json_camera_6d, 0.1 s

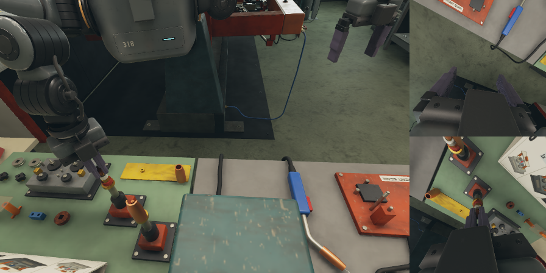R -252 79 500, 6 72 69, -75 49 -45, 9. L 378 -213 536, 6 72 69, -98 16 -8, 94. Base. Camera 1451, -6 -72 -69
{"right": {"position": [-0.252, 0.079, 0.500], "rotation": [0.663, 0.486, -0.569, -0.746, 0.494, -0.447], "gripper": 0.009}, "left": {"position": [0.378, -0.213, 0.536], "rotation": [0.170, 0.673, -0.720, -0.983, 0.163, -0.080], "gripper": 0.094}, "base": [0.000, 0.000, 0.000]}

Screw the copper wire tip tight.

{"right": {"position": [-0.252, 0.079, 0.500], "rotation": [0.432, 0.604, -0.670, -0.899, 0.341, -0.273], "gripper": 0.023}, "left": {"position": [0.378, -0.213, 0.536], "rotation": [0.170, 0.673, -0.720, -0.983, 0.163, -0.080], "gripper": 0.094}, "base": [0.000, 0.000, 0.000]}
